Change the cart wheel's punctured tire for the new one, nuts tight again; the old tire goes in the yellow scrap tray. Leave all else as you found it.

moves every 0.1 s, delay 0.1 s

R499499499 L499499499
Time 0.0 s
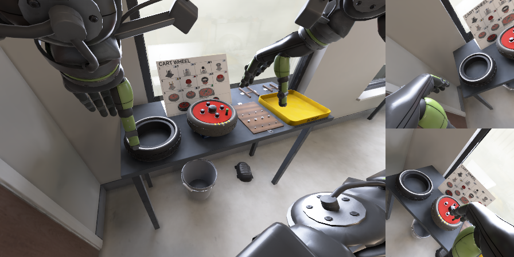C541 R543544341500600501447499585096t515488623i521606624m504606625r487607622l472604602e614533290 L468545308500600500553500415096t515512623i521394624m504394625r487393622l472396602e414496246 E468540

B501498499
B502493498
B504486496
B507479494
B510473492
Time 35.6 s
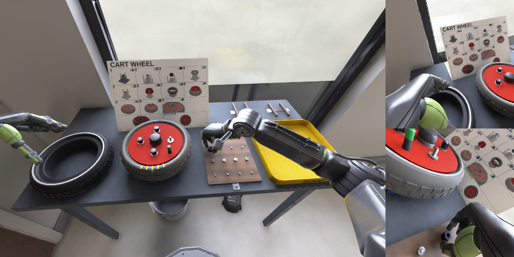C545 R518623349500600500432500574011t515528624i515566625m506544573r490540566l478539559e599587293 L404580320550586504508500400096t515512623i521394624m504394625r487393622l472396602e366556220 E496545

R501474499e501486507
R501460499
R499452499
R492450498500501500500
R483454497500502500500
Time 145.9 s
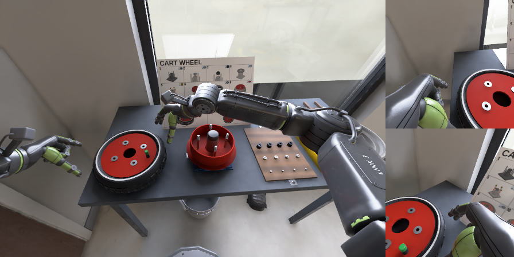C545 R474599351458588479456500590092t515493624i524601625m506599625r490540566l479539560e578564314 L412599321542588521544500410071t515512623i516395624m506456574r490460566l479461559e366552221 E496545

Rt500496499i493504499m499453475
Rt500496499i493504499m500452455
Rm501470461
Rm501490479
Rm501498493
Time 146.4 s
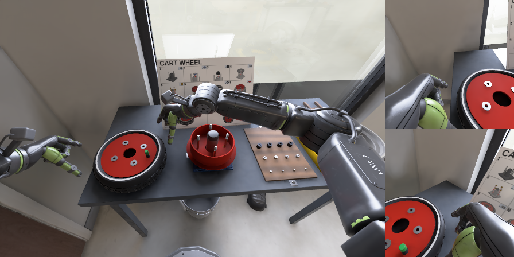C545 R474599351458588479456500590071t515488623i515604624m506544581r490540566l479539560e578564314 L412599321542588521544500410071t515512623i516395624m506456574r490460566l479461559e366552221 E496545

Rm500500495
hold
hold
Rm500500499
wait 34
R500511499500501500500 L502511498
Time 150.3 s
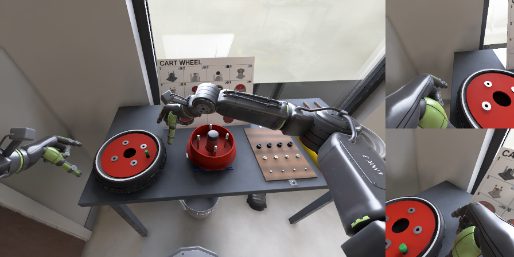C545 R474599351458588479456500590071t515488623i515604624m506544574r490540566l479539560e578564314 L412599321542588521544500410071t515512623i516395624m506456574r490460566l479461559e366552221 E496545

R500524499 L502524498
R500534499 L503533498
R500536499 L503536499
R498532497 L505532500
R495523496e494510499 L507524501
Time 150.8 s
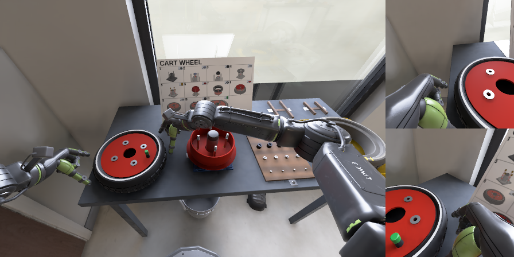C545 R473616350458588479457501590071t515488623i515604624m506544574r490540566l479539560e576574312 L413616321542588520543500410071t515512623i516395624m506456574r490460566l479461559e365553225 E496545

R492512495 L509512503500500500500
R490503494 L511502504
R490499493 L512499505
R490498493t501500500 L512499504
R487498491i503502500 L513498504i501500500
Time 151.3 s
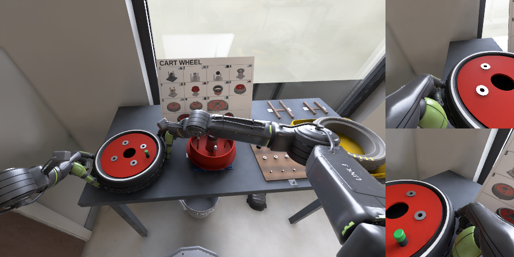C545 R469620349458589480458500591072t512487623i512604624m506544574r490540566l479539560e573575312 L417620323542588520544500410073t513513623i514394623m506456574r490460566l479461559e365554230 E496545

R485499490t506501501i505502500 L514499505
R487499491i507502500 L513499504t507499501i505501501
Rt511502502i508500501 Lt510498502
Rt513503502i509499502 Lt511497502
Rt514503502i510498502 Lt512497502i507500501
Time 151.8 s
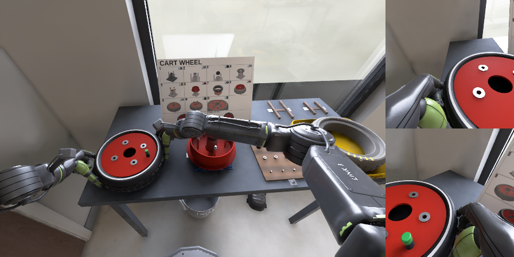C545 R467620349459589481459501591074t508486622i510608622m506544574r490540566l479539560e571576313 L419619324541589521546500411073t508514622i510394623m506456574r490460566l479461559e365555233 E496545

Rt516503502i511497502 Lt514497502i508501501
Rt516504502i511496503 Lt515497502i509501501
R491497491t517505503i511496503 L510498502t516496502i510501502
R490493490t517506503i511496503 L511494502t516495502
R490488490t518506503i511495503 L512489502t517495502i511501501
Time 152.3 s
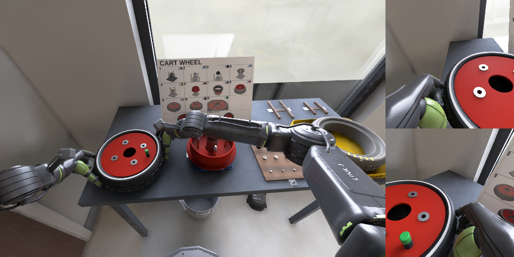C545 R468620349459589481459501591075t510486622i513608622m506544574r490540566l479539560e571576313 L419619324541589520545499411074t510514622i512394623m506456574r490460566l479461559e365555233 E496545

R489480491t519506502i511494503 L511481502t518495502i511502502
R490473490t520506502i511493503 L512473502t519496502
R491464489i510492503 L513464501t520496502i511504503
R490457490t520506502i510491504e493477507 L513457502t521496501i511506503
R490453491i510491504 L513454502t522495502i511506503
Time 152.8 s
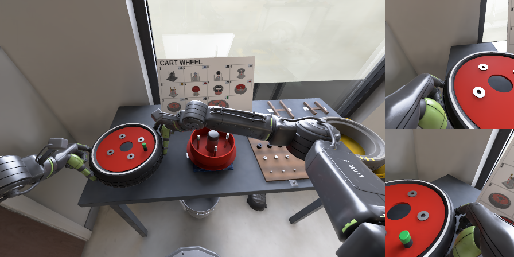C545 R468609348459589481459501591075t512486622i515609622m506544574r490540566l479539560e572571313 L419609323541589520546499411074t510513622i514392623m506456574r490460566l479461559e365553230 E496545

R490453490500498502500t521507502i510490504 L514454502t522494502i511506503
R494454489t522508502i510490504 L517455503501504498500t523493502
R501456489500499502500i510490504 L523457505501505498500
R513464489500502502500t522510503 L534465508501507499500t524492502i511506503
R523473489500504503500i510489504e505493499 L543474511501508499500t524492502e502493539
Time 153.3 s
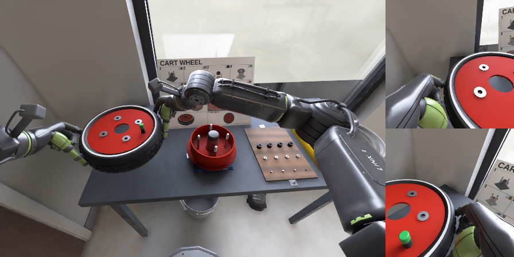C545 R474587349459589483462500593075t512485622i515607623m506544574r490540566l479539560e577558314 L423586325542589519542499409075t512514622i515393623m506456574r490460566l479461559e365551233 E496545

R531484489499505503500t522511503e529492490 L550485513502510499500t524491502e505491543
R536491488499505503500t524512503 L554491514502511498500t524491502i510507503
R537494487500505502500t524512503i510489504 L557495514501511498500t525490502
R536495488500506502500t525513503i510488504 L557495514501511499500i510508504
R536495488500506502500i510487505 L558495513501511498500
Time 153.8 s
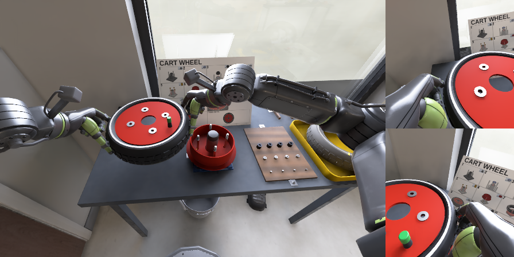C545 R499584347456589489476501597076t512485622i515608623m506544574r490540566l479539560e597557305 L445584332544589512528500404075t513514622i515392623m506456574r490460566l479461559e369548255 E496545

R536494489500506502500t525514503i510486505 L560495513501511498500t526489502i511510504
R536494489500506502500e530496475 L561496513501511498500
R535495490500506502500t525515503i510485505 L561496512501511498500t527487502i511510504
R535496490501507502500t525516503i510484505 L562495512501511498500i511511504e533492548
R534496490501506502500t526517504 L562495512501511498500t528485502
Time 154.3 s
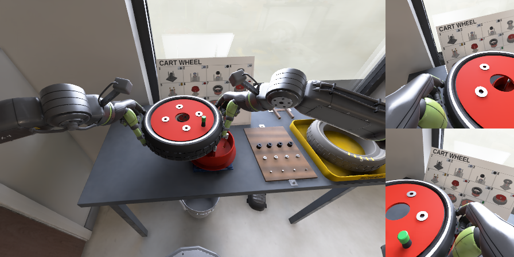C545 R525584346455589496493501600076t512484622i514608622m506544574r490540566l479539560e616556287 L469584339545589505512499401076t513516622i515392623m506456574r490460566l479461559e380545278 E496545

R533496491501506502500t526518504i511483506 L562496511501511498500
R529499492501506502500t526519504i511482506 L559500509500511498500t528483503i511512504
R516511493501503502500t526519504i511481506 L547511505500508498500t528482503i510512504
R502520494501501502500t527520504i511481506 L533521500500506498500t528480503
R490520495t526521504i511480506 L522522496t527479504
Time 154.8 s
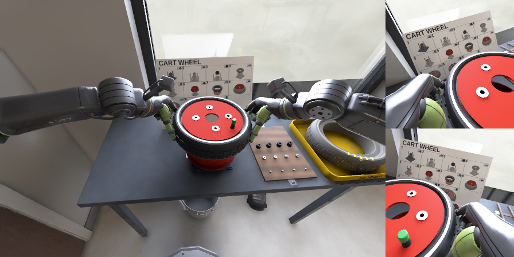C545 R544588344455589501505501600077t513484621i514608623m506544574r490540566l479539560e624556273 L487588345545589499500499400077t513517621i515394623m506456574r490460566l479461559e392546291 E496545

R485514496t527522504 L516515495t527478504
R483505496t527523504i511479506 L515506494t524477505i510512504
Rt527524504 Lt524476505
R484495496 Lt525475505
Rt527525504i512479506 Lt524474505
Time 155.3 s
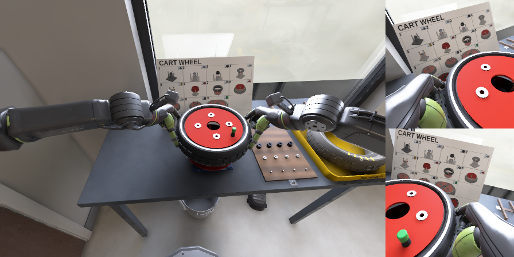C545 R546595344455589502506501600076t513485622i514608623m506544574r490540566l479539560e625558270 L489595346545589499499499400077t512517621i515394623m506456574r490460566l479461559e394551293 E496545

Lt523473505
Rt527526504 Lt523472505i510513504
Rt526527504 Lt523472505
R483495496t527527504 L514496493t523472505i510514504
R484499495 L514499493501503498500t523471505i510515504
R484503495t527528503 L514503492
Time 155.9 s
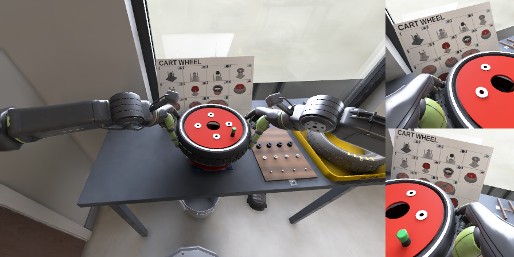C545 R546596344455589502506500600076t513486622i516609622m506544574r490540566l479539560e625558270 L489595345545589499499499400076t511515622i515393623m506456574r490460566l479461559e394551293 E496545

R485504495 L513505493501503498500
R485505496t526528503 L512506494
R485505497i509478506 L512506494
R486505497 L512506494t523472505
R486504497t524528503i508478506 L513506494
